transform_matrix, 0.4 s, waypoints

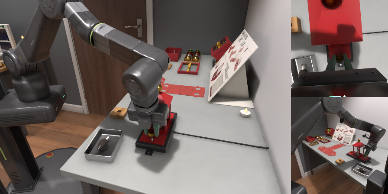R 587 -415 60, 14 28 -95, 90 -43 0, 24. Base. Camera 520 -906 451, 9 88 -47, 99 -12 -4
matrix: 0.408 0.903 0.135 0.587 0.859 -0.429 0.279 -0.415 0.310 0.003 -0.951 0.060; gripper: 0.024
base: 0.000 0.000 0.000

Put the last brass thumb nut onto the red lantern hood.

matrix: 0.400 0.907 0.132 0.587 0.862 -0.421 0.281 -0.416 0.310 0.001 -0.951 0.054; gripper: 0.018
